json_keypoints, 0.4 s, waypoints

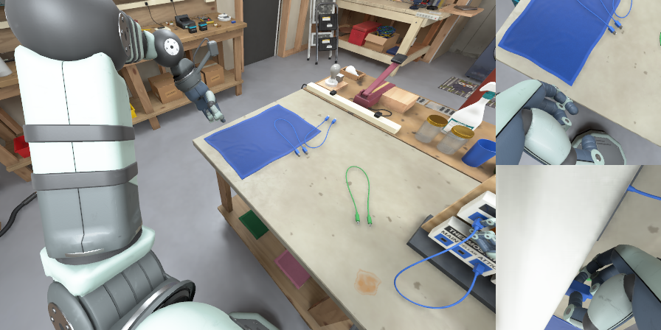R 618 -317 205, 72 69 -7, -13 3 -99, 2, tips 10 30 90, 15 52 93, 6 38 52, -8 37 47. L 461 329 351, -20 -80 -57, -58 -38 72, 19, tips 14 -17 90, 14 -62 91, 5 -36 63, -8 -34 56. Base. Head 32 49. Camera 120 41 684, 56 35 -75, 53 -85 0
{"right": {"points": [531.2, -399.5, 213.5, 619.3, -317.3, 216.4, 616.5, -316.5, 194.5], "thumb": [10.5, 30.2, 89.6], "index": [14.7, 52.2, 92.9], "middle": [5.6, 37.8, 52.4], "ring": [-8.4, 36.6, 46.8]}, "left": {"points": [484.1, 424.6, 420.0, 449.3, 321.6, 365.4, 472.0, 336.3, 337.3], "thumb": [13.6, -17.5, 90.5], "index": [13.7, -61.7, 91.4], "middle": [5.1, -36.4, 62.5], "ring": [-8.1, -34.0, 55.6]}, "base": [0.0, 0.0, 0.000], "head": [0.560, 0.850]}

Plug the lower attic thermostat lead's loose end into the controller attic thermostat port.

{"right": {"points": [531.7, -399.8, 213.6, 620.2, -317.7, 220.0, 616.6, -316.7, 191.1], "thumb": [11.5, 23.6, 90.2], "index": [14.4, 58.1, 92.6], "middle": [5.4, 37.3, 53.1], "ring": [-8.4, 36.1, 47.9]}, "left": {"points": [484.4, 424.5, 420.0, 449.6, 321.5, 365.4, 472.3, 336.3, 337.1], "thumb": [13.6, -17.2, 90.5], "index": [13.5, -61.8, 91.3], "middle": [5.1, -36.4, 62.6], "ring": [-8.1, -33.9, 55.6]}, "base": [-0.1, 0.0, 0.000], "head": [0.557, 0.850]}
